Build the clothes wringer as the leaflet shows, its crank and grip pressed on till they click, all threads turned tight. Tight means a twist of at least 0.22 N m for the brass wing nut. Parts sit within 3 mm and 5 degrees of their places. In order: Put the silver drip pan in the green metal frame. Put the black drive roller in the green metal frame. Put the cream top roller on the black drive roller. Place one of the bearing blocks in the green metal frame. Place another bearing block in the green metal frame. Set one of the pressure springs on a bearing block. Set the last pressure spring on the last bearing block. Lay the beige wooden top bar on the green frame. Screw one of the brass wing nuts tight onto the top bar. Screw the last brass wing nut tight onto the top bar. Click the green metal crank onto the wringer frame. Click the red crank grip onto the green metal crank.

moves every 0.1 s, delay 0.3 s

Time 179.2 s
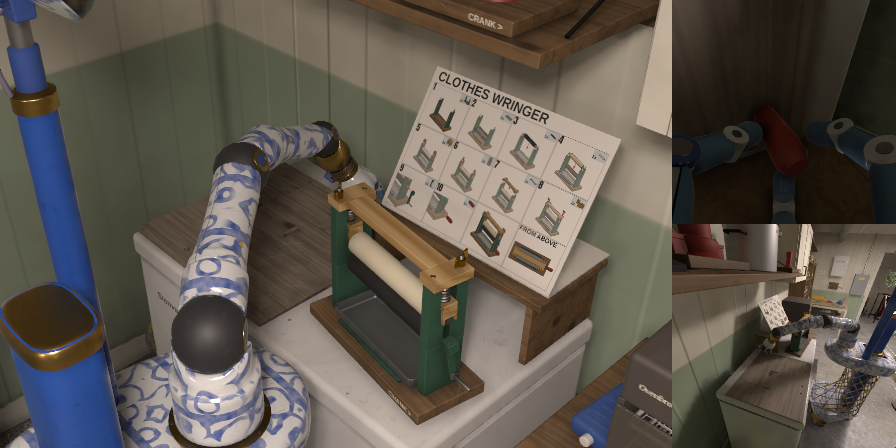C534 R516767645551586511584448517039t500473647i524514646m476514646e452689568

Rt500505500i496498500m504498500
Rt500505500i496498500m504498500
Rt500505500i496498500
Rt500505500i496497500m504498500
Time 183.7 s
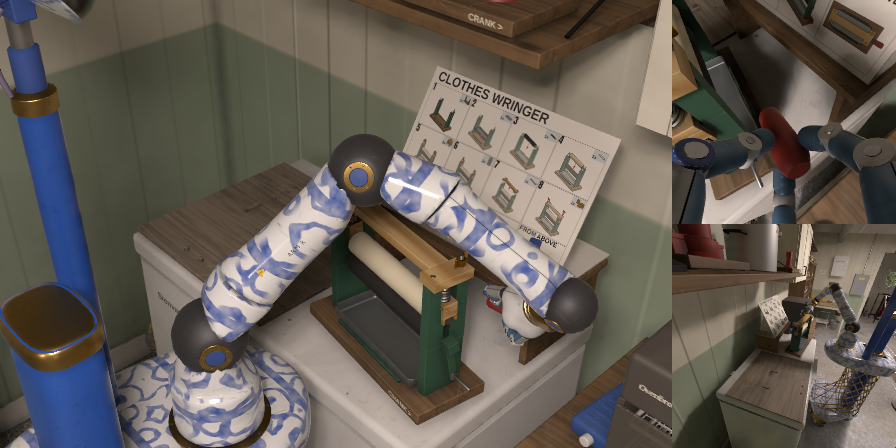C534 R561731514483561577581553475022t500483645i518510646m483510646e508652494

R492560481505501517500e532557480
R493548487504500513500
R495534491502500509500
R497517496501500505500e505515489
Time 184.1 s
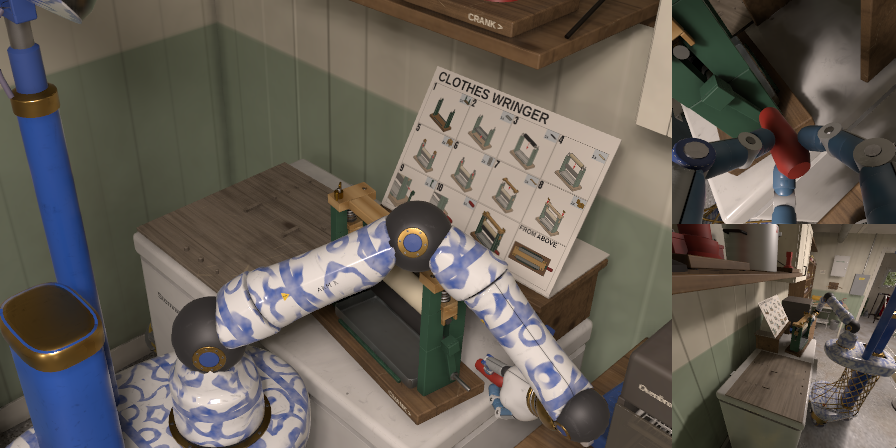C534 R557756503470548583564574480022t500483645i518510646m483510646e524675485

R499505499e501503494
hold
hold
R500500501
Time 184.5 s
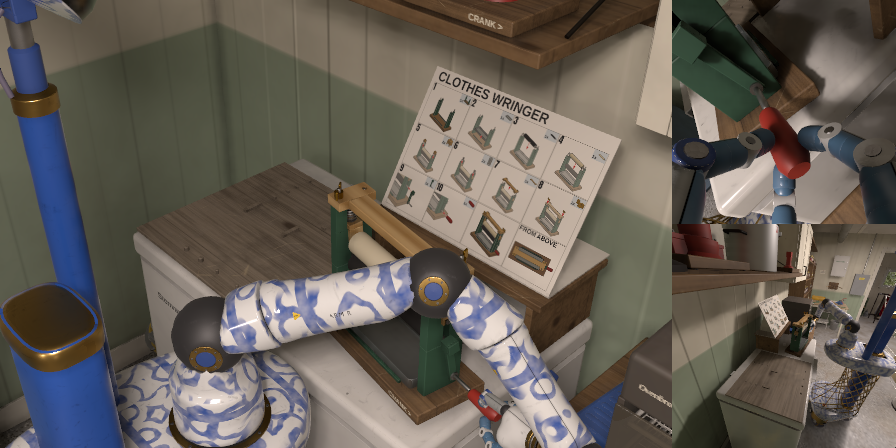C534 R556765501466542584557580483022t500483645i518510646m483510646e527684481

R499500502500501499500
R498500504500502499500t500506498i485494493m515496494
R497499505500502499500
R497499505
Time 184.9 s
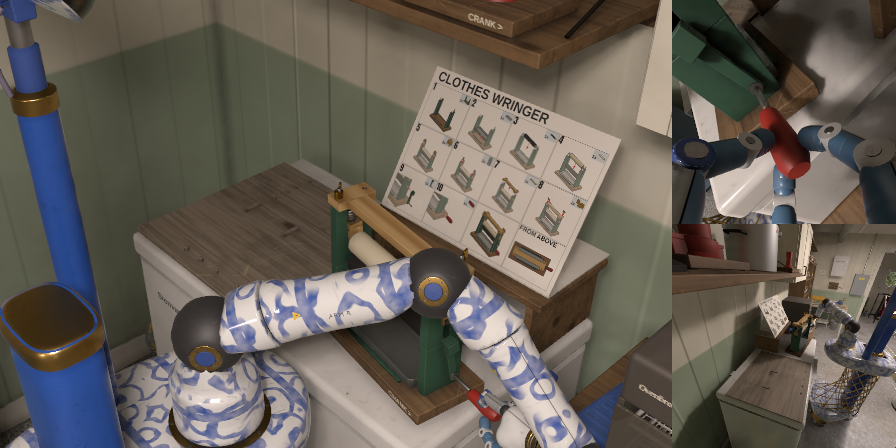C534 R556765501466543584557580482022t500483645i518510646m483510646e527683481

R497499505t500504498i487496494m513497494
R497500506t500502499i489497496m511498496
R497500506i489497495m511498495
R497500506i488495494
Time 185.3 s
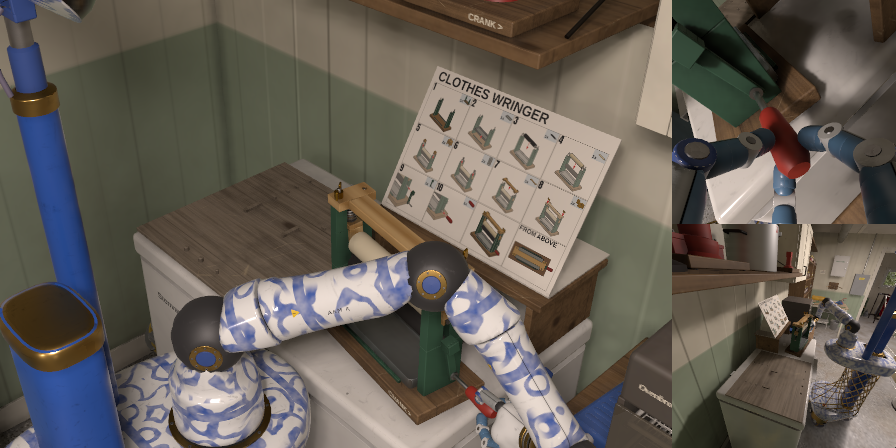C534 R555765503468543585558579481022t500483646i518511646m483510646e527681482

R497500505
R497500505
R497500505i487496495
R497500506
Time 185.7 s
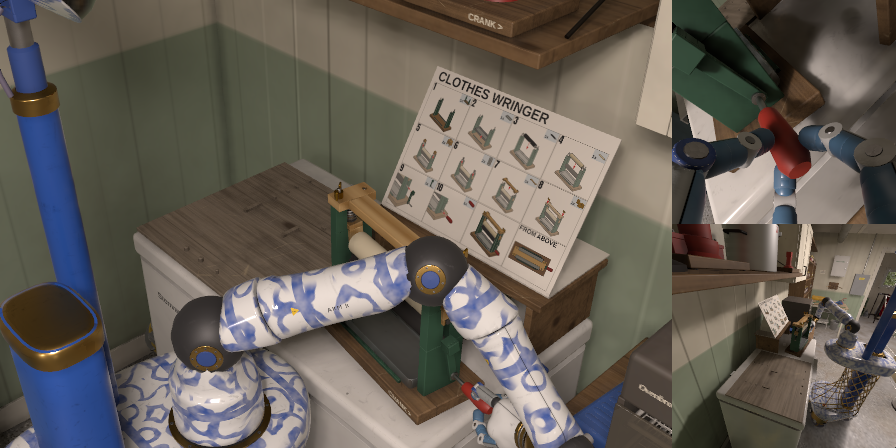C534 R553765505468543585558579481023t500483646i518511646m483511646e526680484

R497500506t500502499
R496500505
R497500505
R497500506
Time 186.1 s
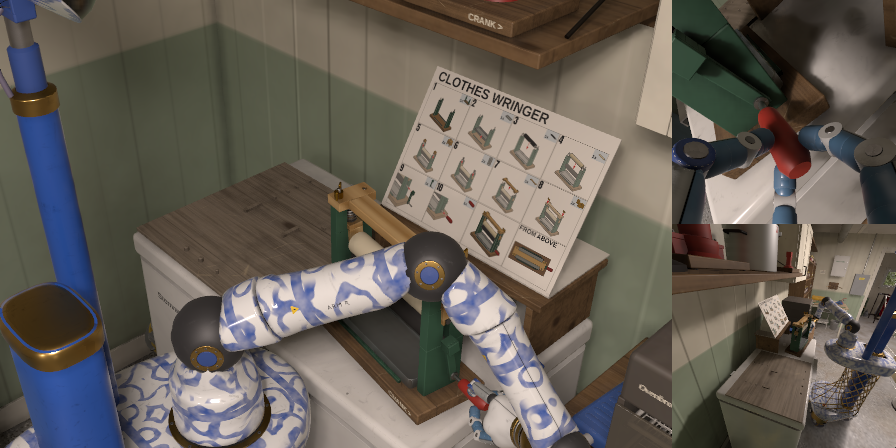C534 R552765508468543585558580482023t500483646i518511646m483511646e526679485

R497500506
R496500505
R497500505
R497500505t500503499i486496494
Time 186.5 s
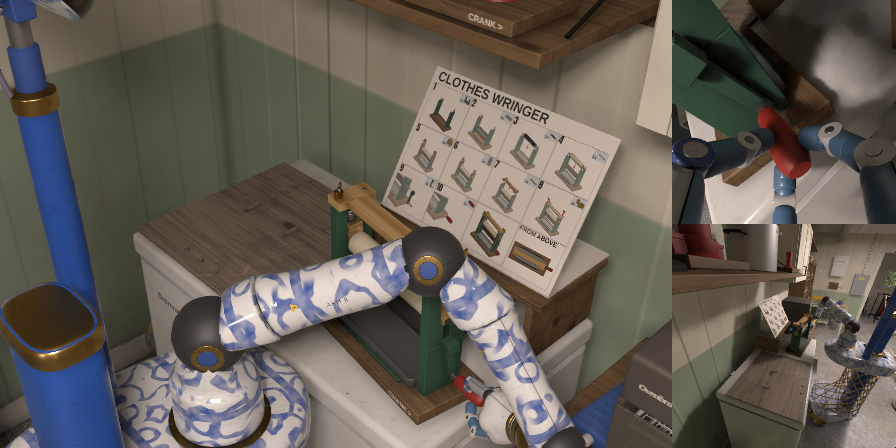C534 R551765510468543585558579481023t500483646i518511646m483510645e525678486

R498500504t500502499i487496494
Rt500503499i486495494m512497495
Rt500504498i486494493m513495494
R500500500t500506498i485494493m514495494
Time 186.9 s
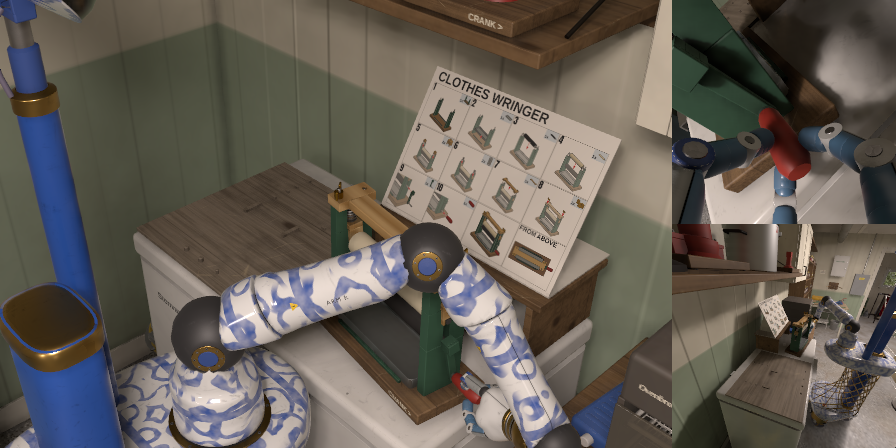C534 R550765511468543585558579481022t500483645i517511646m483511645e525677487

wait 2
Rt500505498m515495493
Ri486494494
hold
R499500502t500511495i479490489m521492489
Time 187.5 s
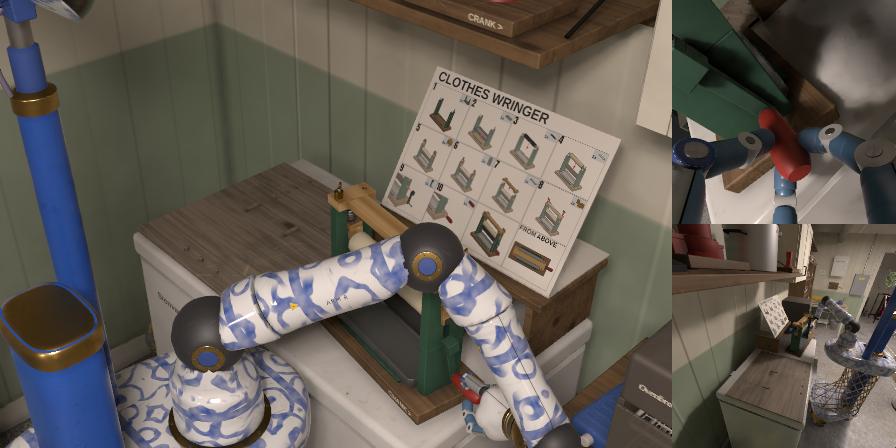C534 R550765511468543585558580482022t500483645i517512646m483511645e525677487

R498500504t500518491i472486482m528487482
R497500505i471485481
R496501506m528486482
R496501508
R495501509t500515492
R495501509i472484481m528485481
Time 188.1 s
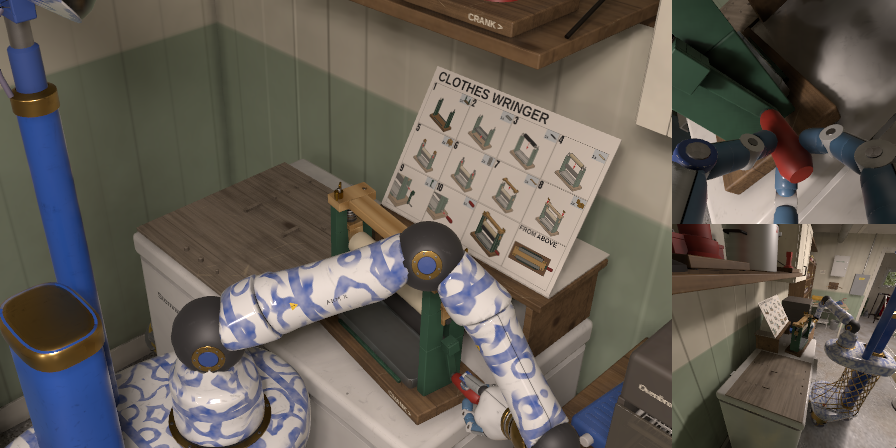C534 R549765511469543585558579481020t500486645i517512645m484512645e525676487

hold
Rt500516491i474482483m525483483
hold
hold
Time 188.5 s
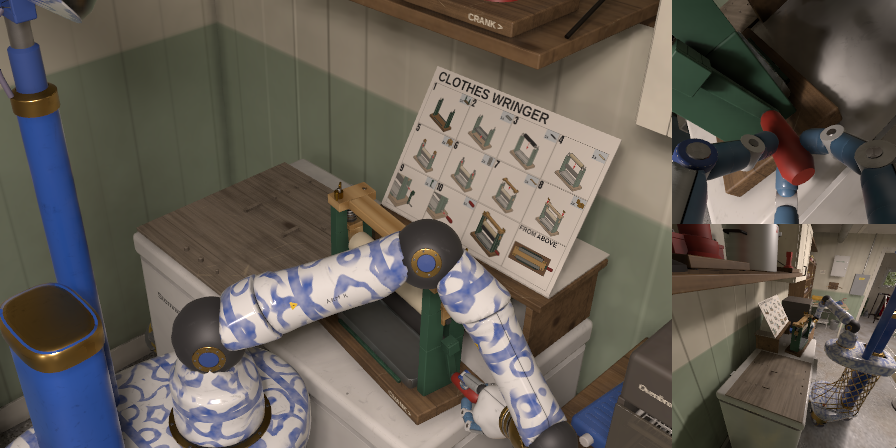C534 R549765512469543585558579481020t500487643i517513645m484512645e524676488

R498502505
R500502501
R501502500
R502501499
R501501499
R501501499
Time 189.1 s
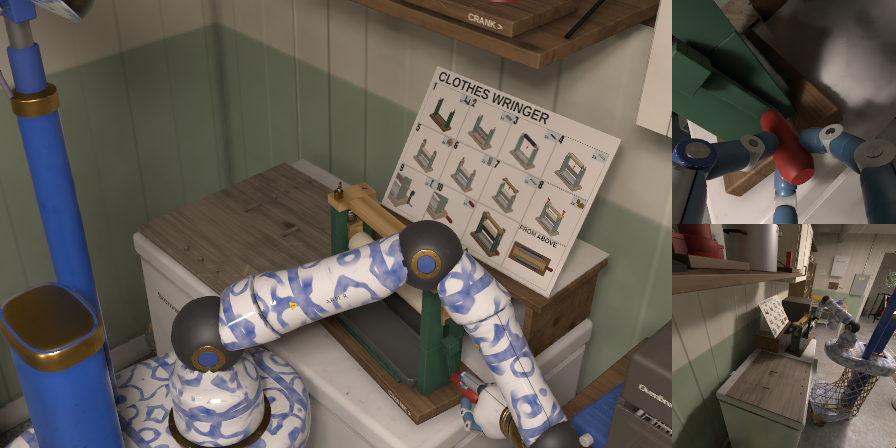C534 R549765512468543585558580482020t500486644i517511646m484511645e525677487

hold
hold
R498501498
R496500496t500518490i473485482m526486483
R494500495
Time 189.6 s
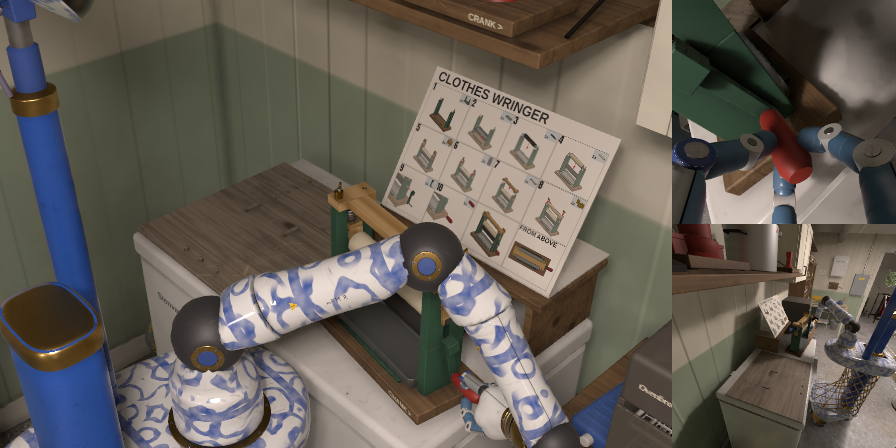C534 R549765512468542585558580482020t500485644i517511646m484510645e525677487

R494500495
R495500495
R496500496i475482482m528489483
hold
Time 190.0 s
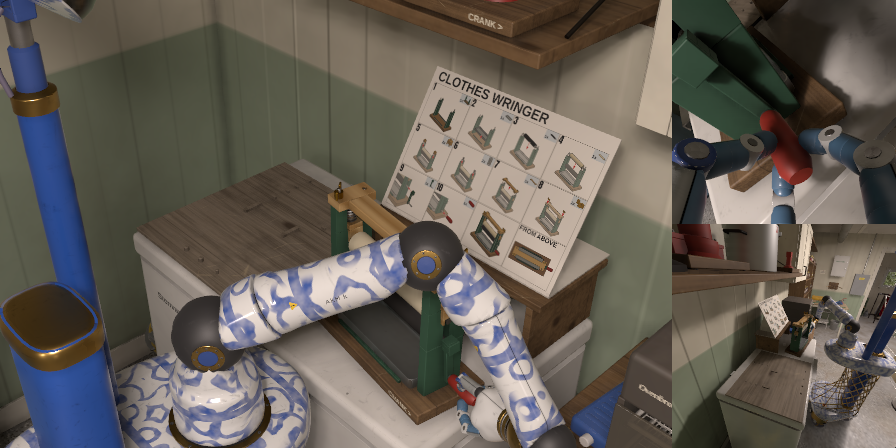C534 R547765510468543585558580482020t500486644i515513646m483509645e524676486

hold
hold
Rt500514493i481485487m521491489
R500500498t500505498i493495497m508497497
